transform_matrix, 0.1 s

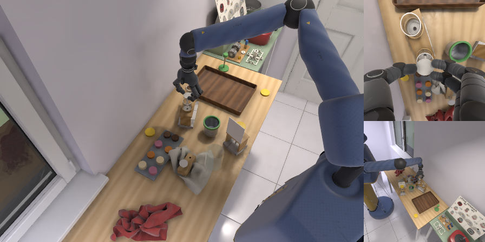R 841 -104 221, 1 0 -100, -94 -34 -1, 29, tips 0 -27 159, 15 24 160, -15 24 160. Base. Camera 27 481 1294, 51 -34 -79, -56 -83 0
matrix: 0.343 -0.939 0.005 0.841 -0.939 -0.343 0.001 -0.104 0.001 -0.005 -1.000 0.221; gripper: 0.029; thumb: 0.000 -0.027 0.159; index: 0.015 0.024 0.160; middle: -0.015 0.024 0.160
base: 0.000 0.000 0.000

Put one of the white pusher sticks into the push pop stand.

matrix: 0.343 -0.939 0.010 0.841 -0.939 -0.343 0.002 -0.104 0.002 -0.010 -1.000 0.203; gripper: 0.014; thumb: 0.000 -0.022 0.156; index: 0.015 0.019 0.158; middle: -0.015 0.020 0.159
